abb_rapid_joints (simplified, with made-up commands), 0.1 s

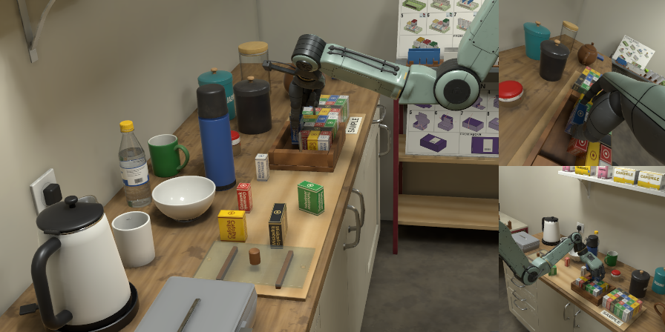R joints 11 20 89 -40 -96 86, 620 -241 118, 20 -9 -98, -21 -98 5, 32, tips 18 22 149, 20 91 150, 8 54 76, -14 52 68. Torso joints 786. Camera 598 1454 776, 9 -90 -42, -99 -5 -9
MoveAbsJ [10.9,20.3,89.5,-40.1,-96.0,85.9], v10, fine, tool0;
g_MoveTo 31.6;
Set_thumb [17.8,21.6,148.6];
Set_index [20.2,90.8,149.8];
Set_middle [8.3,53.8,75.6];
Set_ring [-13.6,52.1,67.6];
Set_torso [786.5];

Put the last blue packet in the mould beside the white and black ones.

MoveAbsJ [11.1,19.7,89.0,-40.0,-95.1,86.5], v60, fine, tool0;
g_MoveTo 17.2;
Set_thumb [17.8,23.6,148.6];
Set_index [20.2,88.8,149.8];
Set_middle [8.3,53.0,76.1];
Set_ring [-13.6,52.2,67.7];
